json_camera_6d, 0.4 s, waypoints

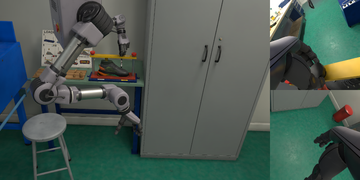R -43 210 1224, -25 92 31, 82 4 57, 96, tips 15 -12 123, 26 105 124, 5 106 125, -16 106 122, -40 102 103. L -100 -278 1825, -4 86 51, -35 -50 80, 33, tips 16 -22 124, 23 -70 125, 5 -70 125, -12 -43 56, -28 -40 51. Base. Camera 1691, 4 -86 -51
{"right": {"position": [-0.043, 0.210, 1.224], "rotation": [-0.508, -0.400, 0.763, 0.823, 0.036, 0.567], "gripper": 0.096, "thumb": [0.015, -0.012, 0.123], "index": [0.026, 0.105, 0.124], "middle": [0.005, 0.106, 0.125], "ring": [-0.016, 0.106, 0.122], "little": [-0.040, 0.102, 0.103]}, "left": {"position": [-0.100, -0.278, 1.825], "rotation": [-0.938, 0.146, -0.315, -0.345, -0.495, 0.797], "gripper": 0.033, "thumb": [0.016, -0.022, 0.124], "index": [0.023, -0.070, 0.125], "middle": [0.005, -0.070, 0.125], "ring": [-0.012, -0.043, 0.056], "little": [-0.028, -0.040, 0.051]}, "base": [0.000, 0.000, 0.000]}

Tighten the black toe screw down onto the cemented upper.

{"right": {"position": [-0.045, 0.210, 1.224], "rotation": [-0.508, -0.401, 0.762, 0.822, 0.037, 0.568], "gripper": 0.096, "thumb": [0.015, -0.012, 0.123], "index": [0.026, 0.105, 0.124], "middle": [0.005, 0.106, 0.125], "ring": [-0.016, 0.106, 0.122], "little": [-0.040, 0.102, 0.103]}, "left": {"position": [-0.100, -0.277, 1.824], "rotation": [-0.390, 0.460, -0.797, -0.920, -0.236, 0.313], "gripper": 0.048, "thumb": [0.015, -0.016, 0.124], "index": [0.024, -0.077, 0.125], "middle": [0.005, -0.077, 0.126], "ring": [-0.012, -0.040, 0.063], "little": [-0.027, -0.038, 0.057]}, "base": [0.000, 0.000, 0.000]}
